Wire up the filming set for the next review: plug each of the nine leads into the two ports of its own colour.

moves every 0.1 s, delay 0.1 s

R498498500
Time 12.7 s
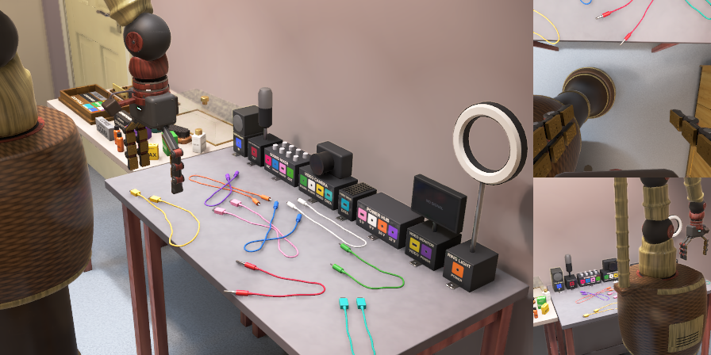C526 R446644547500600500562500421132e388492573

R499498500 B502496500
B507487500
B515474500
B522462500
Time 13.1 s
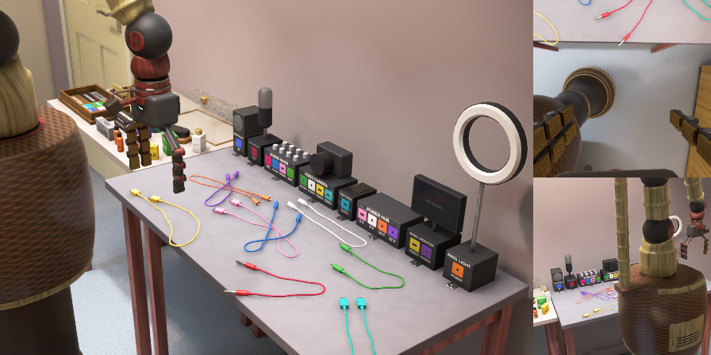C526 R450643546501600500562499421132e393492571

B528453500
B532447500
B533444500
B531445501
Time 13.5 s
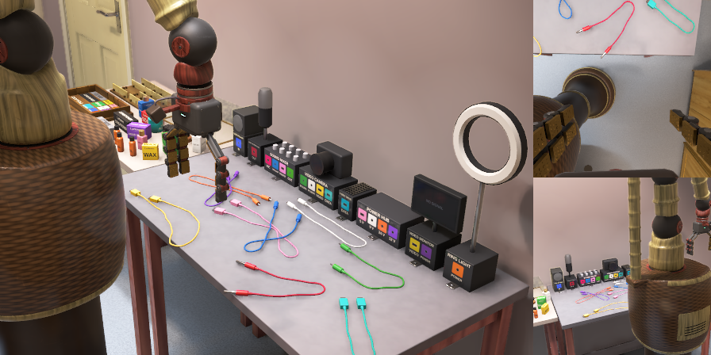C526 R474644536500600500562500421132e415492563

B528451501
B523460500
B517472500
B509485500
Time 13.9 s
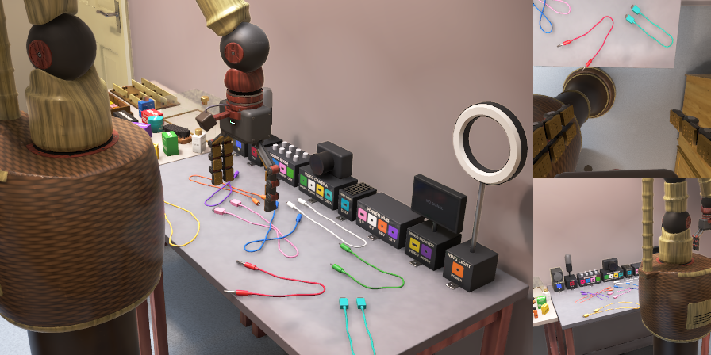C526 R492644529500600500562500421132e432491556

hold
hold
hold
hold
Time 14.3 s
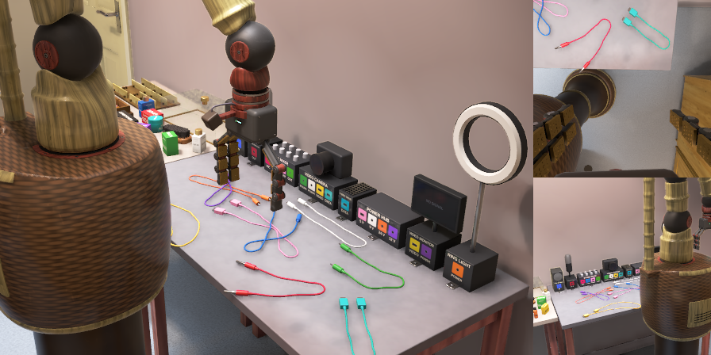C526 R491644530501600500562499422132e433491556

hold
hold
hold
hold
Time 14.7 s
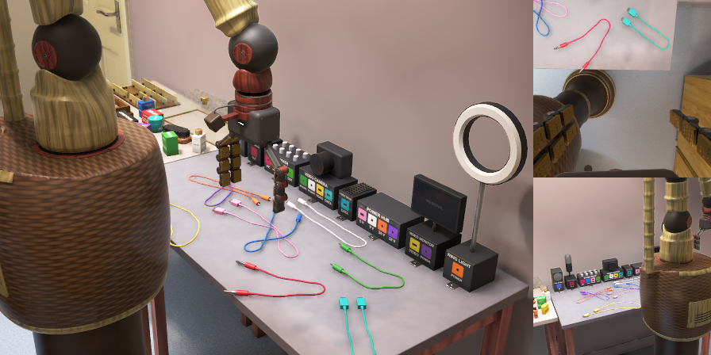C526 R493644529500600500562500422132e434492555

R497498501
R498501500
R499508500e502510499
R500516500e501518500
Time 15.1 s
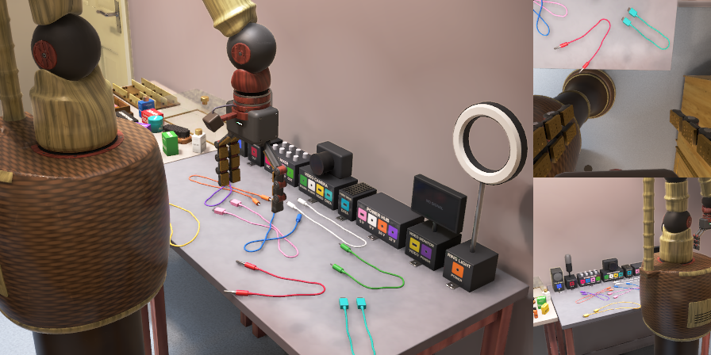C526 R492645529501600500562500422132e434493555

R499523500e502524499
R499525500e504524498
R498524500e503523499
R498521500e501523500
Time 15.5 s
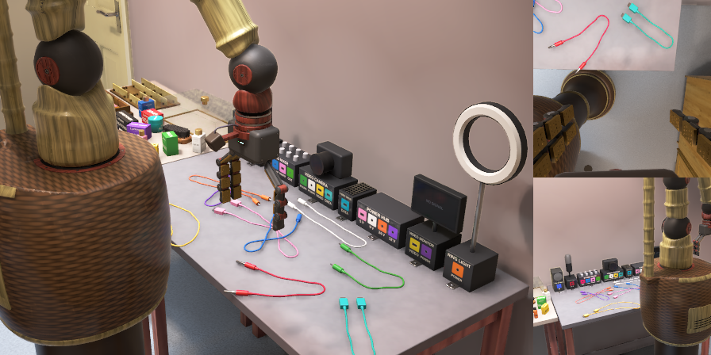C526 R493655529500600500562500421132e435500555

R498520500e500522500
R498520501e501522500
R498520501e501522500
R499519500e501522500
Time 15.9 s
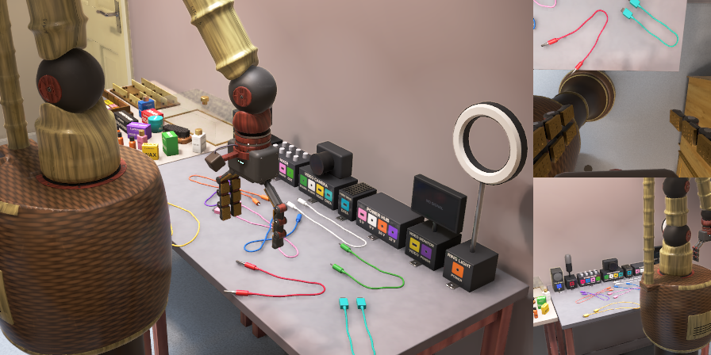C526 R492665529500600500562500421132e435511555

R498518500e500521500
R498513500e497518502
Re496511502
hold
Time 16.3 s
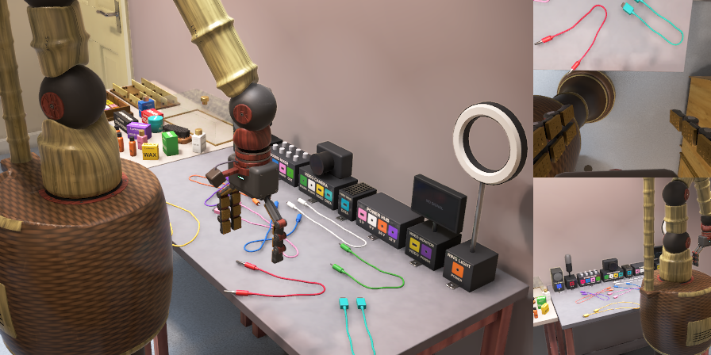C526 R492670529500600500562500422132e435517555

hold
hold
hold
R499499501500500500460
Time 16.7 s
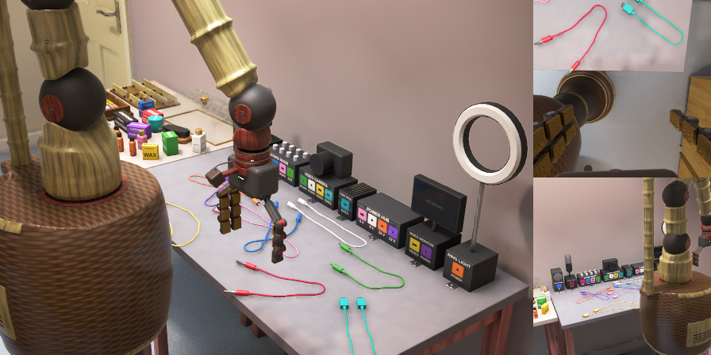C526 R492670529500600500562500422132e434518555

R498500507500499500460
R497501515500498500460
R496504529500497500500
R495506542500496500460
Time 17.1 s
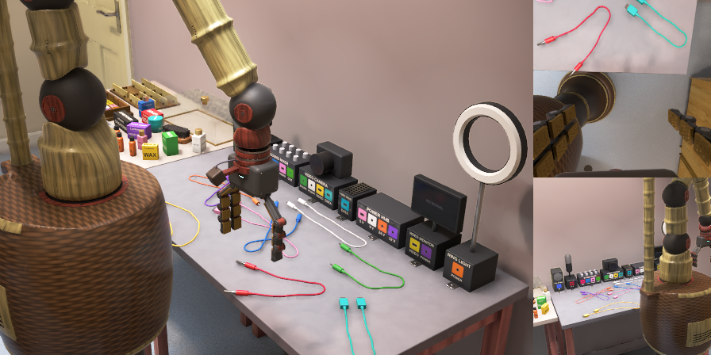C526 R492671535500600500564500423122e434518557

R494508553500495500460
R494508557501494500460
R494509559501493499460
R494509559501493500460
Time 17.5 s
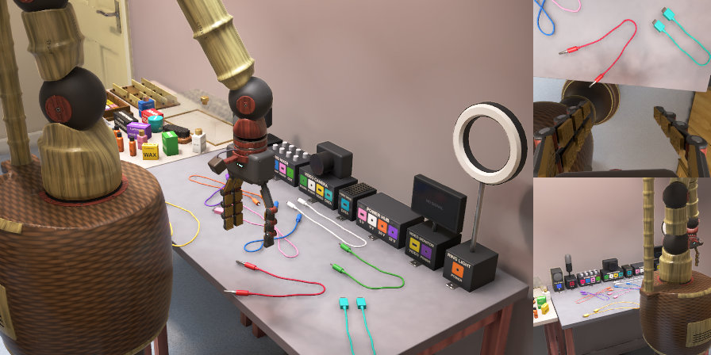C526 R490675557500600499569499428086e433518565

R494510559501493500464
R495509559502494500500
R495509559502494500500
R494509559502494500500
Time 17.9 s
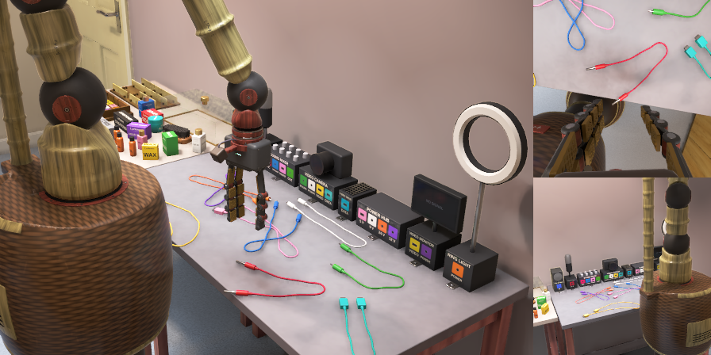C526 R488679580500600499575499434050e436519574

R494510559501493500500
R495509559502493500500
R495509560502494500500
R495509559502494500500
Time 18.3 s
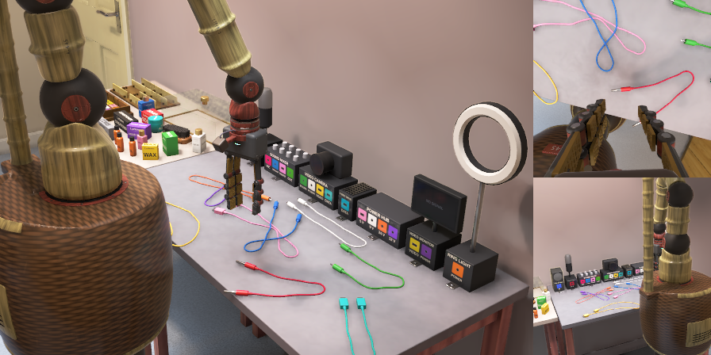C526 R486683604500600499581499441050e439522585

R495509559501494500500
R495509559502494500500
R495509559502493500500
R495509559502493500500
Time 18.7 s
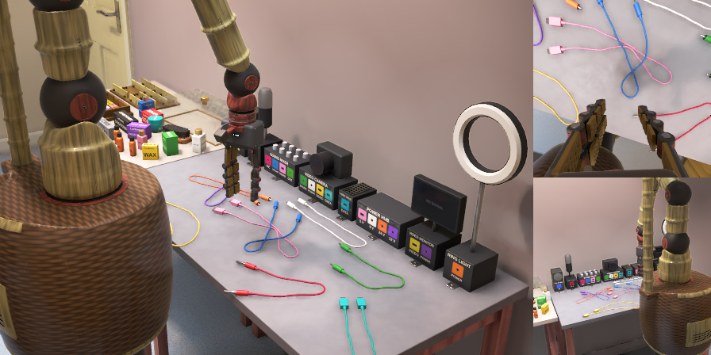C526 R483688628500600499586499449050e442527598

R496509559501494500500
R496510559501494500500
R496510559502494500500
R496509558502493501500
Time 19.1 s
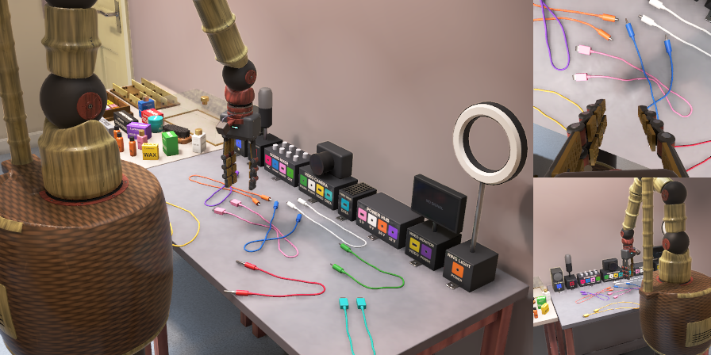C526 R481692652501600499590499456050e443533613

R496508558502493501500
R496508558501494500500
R496509559501494500500
R497509559501494500500
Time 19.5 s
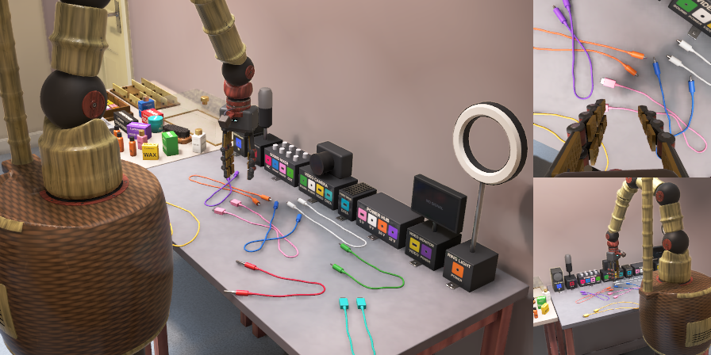C526 R479696673500600499593499463050e443538623

R497509559502494500500
R497509558502494500500
R496509558501493500500
R496508558501493500500
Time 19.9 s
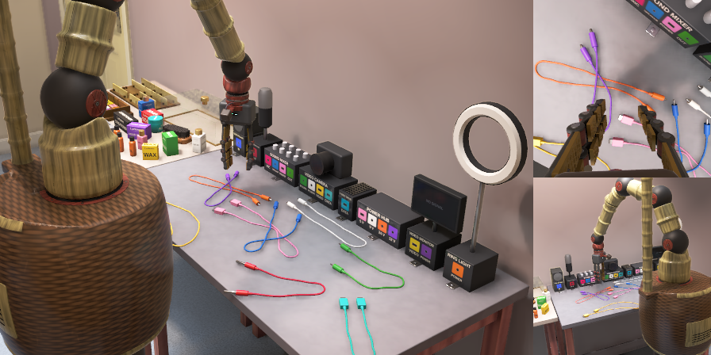C526 R477700700500600499596499472050e443551640

R496508555501494500500
R497507548502495500500
R498505535502496500500
R499501522
